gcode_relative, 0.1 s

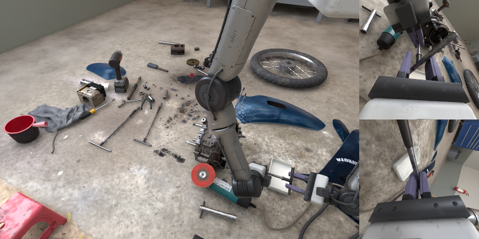R 35 -106 140, -72 49 -49, -54 3 84, 8. L 77 -18 166, -42 -87 -25, -83 26 50, 32. Base. Camera 541 -349 839, -73 -11 -68, -16 99 0

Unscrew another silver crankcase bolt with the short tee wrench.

T1 G91 G1 X0.0 Y0.0 Z0.0 A0.0 B0.0 C0.0 S0.0
T2 G91 G1 X0.0 Y0.0 Z0.0 A5.0 B9.6 C3.1 S0.0
